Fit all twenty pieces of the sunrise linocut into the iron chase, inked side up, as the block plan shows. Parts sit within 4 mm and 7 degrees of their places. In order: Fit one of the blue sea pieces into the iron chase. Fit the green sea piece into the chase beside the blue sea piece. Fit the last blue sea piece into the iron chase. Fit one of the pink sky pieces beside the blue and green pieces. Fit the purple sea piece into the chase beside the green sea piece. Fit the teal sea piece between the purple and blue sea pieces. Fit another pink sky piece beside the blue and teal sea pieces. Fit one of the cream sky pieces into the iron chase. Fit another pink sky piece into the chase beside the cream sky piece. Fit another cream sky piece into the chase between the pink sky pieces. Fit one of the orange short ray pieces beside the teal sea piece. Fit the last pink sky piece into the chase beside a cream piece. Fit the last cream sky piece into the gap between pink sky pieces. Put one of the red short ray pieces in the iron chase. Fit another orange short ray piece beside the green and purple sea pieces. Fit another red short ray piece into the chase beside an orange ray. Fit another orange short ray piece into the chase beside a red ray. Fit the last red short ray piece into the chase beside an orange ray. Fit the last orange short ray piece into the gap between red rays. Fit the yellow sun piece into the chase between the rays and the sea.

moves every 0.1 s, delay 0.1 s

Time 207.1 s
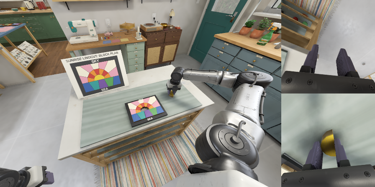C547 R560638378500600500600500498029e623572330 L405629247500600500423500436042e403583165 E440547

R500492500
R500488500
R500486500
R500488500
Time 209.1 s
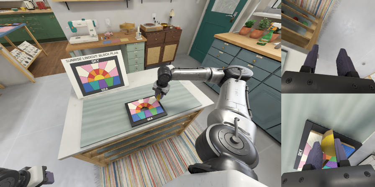C547 R530625357500600500581500441029e611572341 L405629247500600500423500436042e403583165 E440547

R465501476499518501500
R466503476499518501500
R469505478500518500500
R473505481500517500500
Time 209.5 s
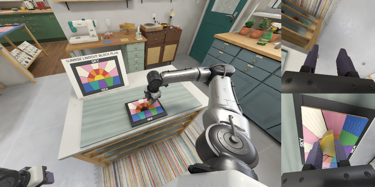C547 R515626346500600500563500422029e599573350 L405629247500600500423500436042e403583165 E440547

R479504485500517500500
R484504489500517500500
R490504493500515500500
R494504495500511500500
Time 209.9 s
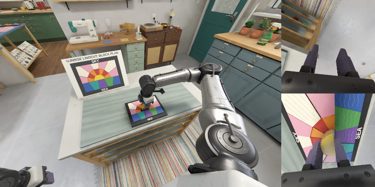C547 R507628340500600500541500409029e588575354 L405629247500600500423500436042e403583165 E440547

R497502498500506501500
hold
R500500500
hold
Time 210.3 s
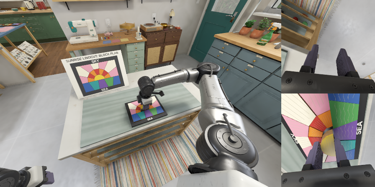C547 R506629340500600501534501406029e586575355 L405629247500600500423500436042e403583165 E440547

R500501500
R500503500
R500506500500500499500
R500509500
R500509500
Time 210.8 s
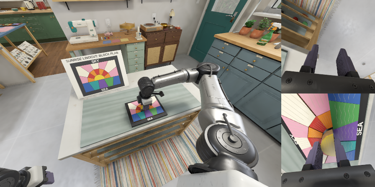C547 R506630340500600500534500406029e585576355 L405629247500600500423500436042e403583165 E440547

R500506500
hold
hold
hold
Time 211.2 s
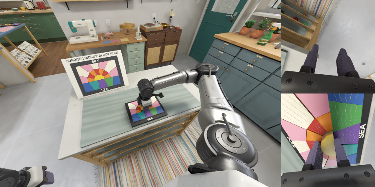C547 R506633340500600501534500406029e585576355 L405629247500600500423500436042e403583165 E440547

R500505500
R501510500
R500509500
R500505500
R500502500
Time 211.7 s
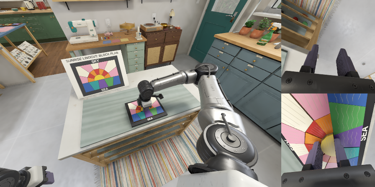C547 R506636340500600500534500406029e585577355 L405629247500600500423500436042e403583165 E440547

R500501500
hold
hold
R500500500500500500515
R500500500500500500505
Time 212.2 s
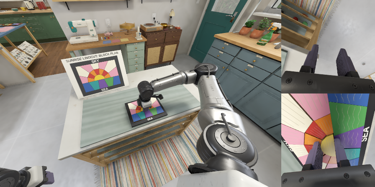C547 R506636340500600501534500406029e585577356 L405629247500600500423500436042e403583165 E440547

hold
hold
hold
hold
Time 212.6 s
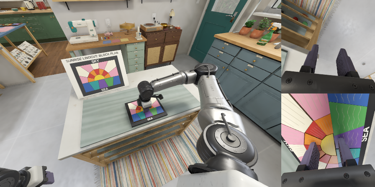C547 R506636340500600500534500406040e585577356 L405629247500600500423500436042e403583165 E440547

hold
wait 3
R500496500
R501490500
R506480501
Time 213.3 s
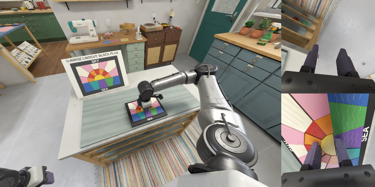C547 R506636340500600500534500406034e585577355 L405629247500600500423500436042e403583165 E440547

R513471502500500500536
R523469502
R531472503
R539477503e542497479 Le501500500
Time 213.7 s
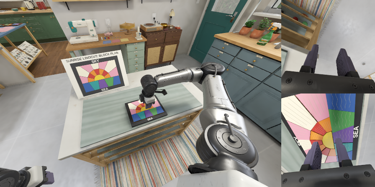C547 R511625340500600501534500406034e592574353 L405629247500600500423500436042e403583165 E440547

R544481504
R546485504
R547489504
R547492504
